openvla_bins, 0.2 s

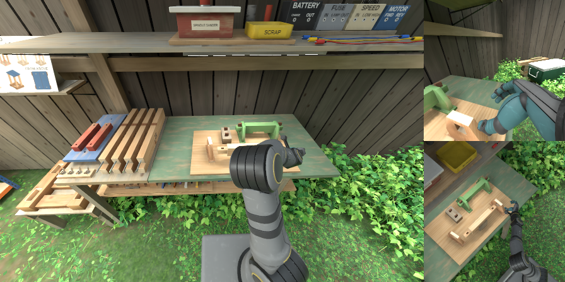R 389 46 723, -2 -2 100, 100 -2 2, 48, tips 13 9 104, 18 70 105, 3 69 105. Base. Camera 699, 0 -73 -69

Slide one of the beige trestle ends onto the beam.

126 130 134 127 128 128 149 128 130 128 128 127 128 128 127 128 128 128 128
